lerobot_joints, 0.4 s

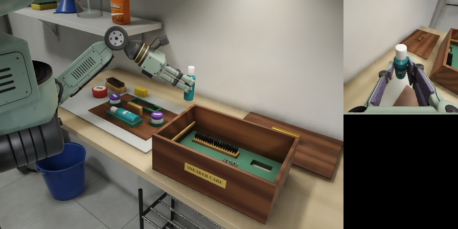R joints -74 61 60 118 86 72 18, 739 18 127, 52 -68 -52, -79 -61 0, 31. Torso joints 600. Base. Camera 72 -437 462, 69 53 -49, 62 -79 3
{"j1.pos": -74.1, "j2.pos": 61.4, "j3.pos": 59.9, "j4.pos": 118.2, "j5.pos": 86.4, "j6.pos": 72.0, "j7.pos": 17.7, "grip.pos": 26, "t1.pos": 600.1, "forward.pos": 0.0, "left.pos": 0.0, "turn_left.pos": 0.0}

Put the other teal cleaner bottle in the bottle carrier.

{"j1.pos": -71.3, "j2.pos": 77.4, "j3.pos": 57.9, "j4.pos": 112.1, "j5.pos": 76.5, "j6.pos": 88.8, "j7.pos": 19.2, "grip.pos": 0, "t1.pos": 600.0, "forward.pos": 0.0, "left.pos": -0.1, "turn_left.pos": 0.0}
